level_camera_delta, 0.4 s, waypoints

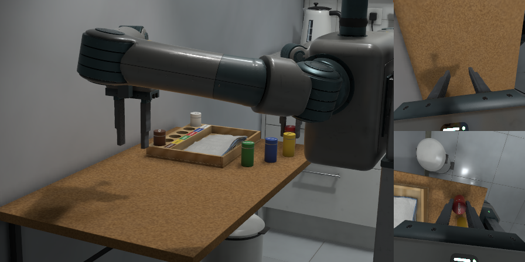R 315 557 2081, 0 100 -1, 91 0 -41, 37. L -156 458 1609, 0 100 0, 91 0 -42, 58. Base. Camera 1365, 0 26 97, 100 -1 0

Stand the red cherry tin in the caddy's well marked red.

R500488500500500500494 L500500500500500500500
